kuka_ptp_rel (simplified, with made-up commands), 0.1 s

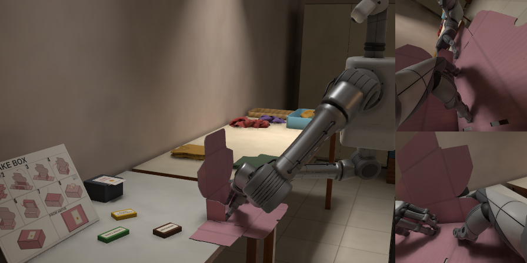R joints -5 23 -28 105 67 -13 5, 527 -85 808, 26 85 -45, 93 -9 36, 56, tips 14 20 134, 25 93 135, 7 92 136, -12 90 132. L joints 29 44 -76 114 8 -37 5, 495 63 794, 44 1 -90, -14 99 -6, 104, tips 8 12 132, 23 -112 135, 7 -113 136, -11 -113 131. Torso joints 800. Base. Camera -40 1653 1429, 38 -90 -19, -92 -40 2

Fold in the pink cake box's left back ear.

R: PTP_REL {A1 -0.10, A2 -0.37, A3 0.66, A4 0.38, A5 -0.85, A6 -1.59, A7 1.29}
R: GRIP(77.4)
R: SET_thumb({thumb_x -0.6, thumb_y -2.7, thumb_z 0.4})
R: SET_index({index_x -0.3, index_y 2.0, index_z 0.5})
L: PTP_REL {A1 0.04, A2 -0.01, A3 -0.02, A4 -0.06, A5 0.05, A6 0.05, A7 0.00}
L: SET_thumb({thumb_x 1.0, thumb_y -1.0, thumb_z 0.0})
L: SET_index({index_x 1.0, index_y -0.2, index_z 0.6})
